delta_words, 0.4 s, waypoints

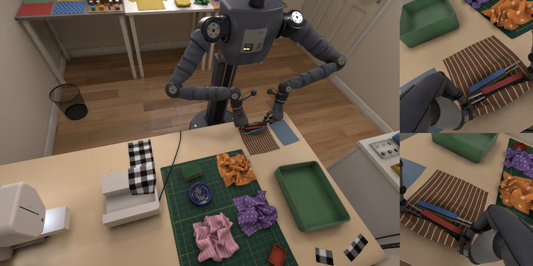R 322 887 712, 25 94 25, 28 17 -94, 0, tips 15 37 125, 17 50 125, 7 45 63, -10 43 56, -22 42 51. L 462 887 749, -35 93 11, -22 -20 95, 0, tips 15 -39 125, 16 -52 126, 7 -45 63, -10 -43 56, -22 -42 52. Base. Camera 1677, 6 81 58, 100 -8 0

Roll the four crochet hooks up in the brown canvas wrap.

R right 4 up 4 near 16 tipaway 9 tipleft 2t502516494i503485494m500500500r500500500l500500500 L right 4 up 4 near 16 tipaway 8 tipleft 2t501490497i502511496m500500499r500501500l501502501 B500500500
